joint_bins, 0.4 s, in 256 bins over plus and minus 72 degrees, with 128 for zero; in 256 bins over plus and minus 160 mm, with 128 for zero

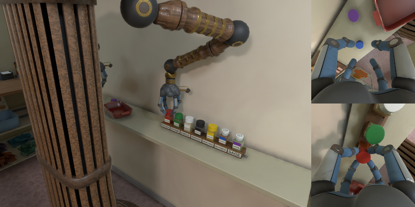R joints 31 81 -124 113 66 -63 -67, 510 -77 976, -1 0 -100, -92 39 0, 44, tips 0 -32 179, 33 0 179, 0 32 179, -32 0 179. L joints -75 -55 81 115 54 -97 100, 441 560 1035, 1 0 -100, 0 -100 0, 75, tips 0 47 179, 47 0 179, 0 -47 179, -47 0 179. Torso joints 575. Base. Camera -485 -783 1531, 71 59 -39, 64 -77 1

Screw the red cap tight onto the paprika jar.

129 126 129 128 127 126 138 34 128 134 125 119 128 124 128 116 123 138 128 124 128 128 128 128 128 128 128 98 128 128 128 128 128 128 128 128 128 128 128 128 128 128 128 128
